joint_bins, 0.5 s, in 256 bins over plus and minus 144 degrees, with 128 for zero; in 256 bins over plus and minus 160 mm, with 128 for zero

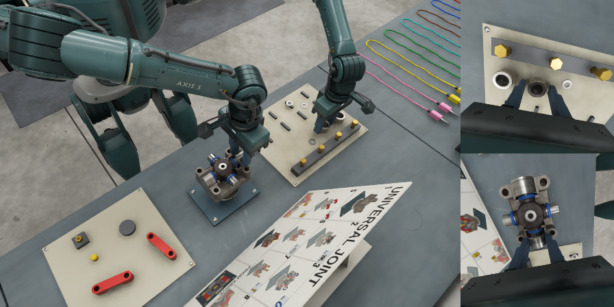R joints 114 -6 -125 73 126 -66 153, 476 54 127, 0 -2 -100, -100 0 0, 33. L joints 90 56 -110 85 -88 70 28, 495 360 21, 0 0 -100, -1 -100 0, 45. Torso joints 430. Base. Camera 761 -211 716, -43 35 -83, 62 78 1

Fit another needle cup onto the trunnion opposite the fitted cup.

128 129 128 129 128 128 128 66 128 128 128 128 128 128 128 105 128 128 128 128
